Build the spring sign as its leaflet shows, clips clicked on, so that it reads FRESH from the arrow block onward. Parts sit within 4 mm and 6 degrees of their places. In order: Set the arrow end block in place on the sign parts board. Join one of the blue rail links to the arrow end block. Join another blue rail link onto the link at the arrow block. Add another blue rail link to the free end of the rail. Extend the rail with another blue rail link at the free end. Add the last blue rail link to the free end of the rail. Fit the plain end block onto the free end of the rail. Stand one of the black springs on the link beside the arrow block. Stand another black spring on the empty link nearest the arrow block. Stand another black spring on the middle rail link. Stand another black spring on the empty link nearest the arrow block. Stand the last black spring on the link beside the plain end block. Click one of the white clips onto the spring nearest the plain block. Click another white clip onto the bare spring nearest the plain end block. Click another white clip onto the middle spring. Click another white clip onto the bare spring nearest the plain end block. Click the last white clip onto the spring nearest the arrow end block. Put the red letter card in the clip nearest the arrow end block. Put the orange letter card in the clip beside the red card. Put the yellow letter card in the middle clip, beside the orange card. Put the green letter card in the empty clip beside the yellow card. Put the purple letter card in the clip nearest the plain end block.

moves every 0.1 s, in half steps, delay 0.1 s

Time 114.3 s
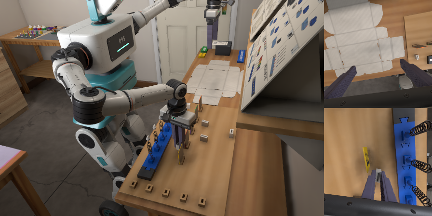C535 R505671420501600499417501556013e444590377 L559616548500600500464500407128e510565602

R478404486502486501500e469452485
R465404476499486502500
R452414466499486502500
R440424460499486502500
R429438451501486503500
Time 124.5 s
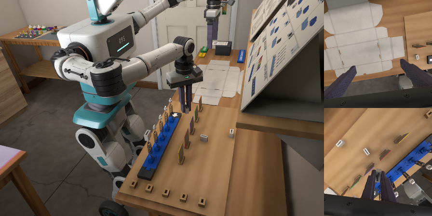C535 R511643438501600500403501476013e454577385 L559616548500600500464500407128e510565603

R431480448501536503500
R432480446501536503500
R432480446499536502500
R431482448499536502500e421490469
R436492450499534502500
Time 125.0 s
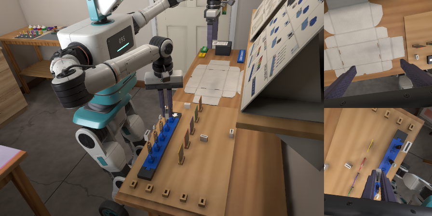C535 R492638423500600500401501511013e432576373 L559616548500600500464500407128e510565602

R442506456501530503500
R462518470501522503500
R483524486500516500500
R495518497
hold
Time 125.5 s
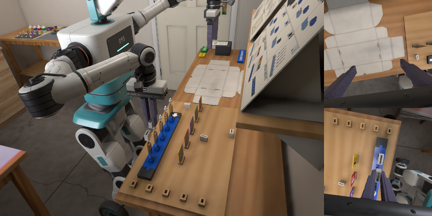C535 R481641414500600500406500533013e421578370 L559616548500600500464500407128e510565602

R500500500
hold
R502500501
R505502512499500502500
R508504523497502501500
R508504523
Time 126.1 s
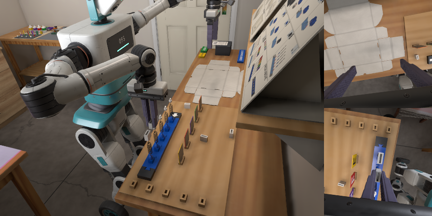C535 R482641417500600499406500534013e424578370 L559616548500600500464500407128e510565602

R507506520500500500500
R503508511
R501508503
R500510500
R500514500
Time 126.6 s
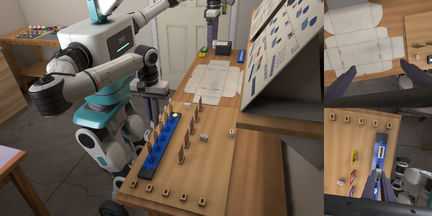C535 R483644420499600499406500534013e426578371 L559616548500600500464500407128e510565602

R500512500
R500508500
R500504500
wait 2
R500510500
R500518500
R498526499
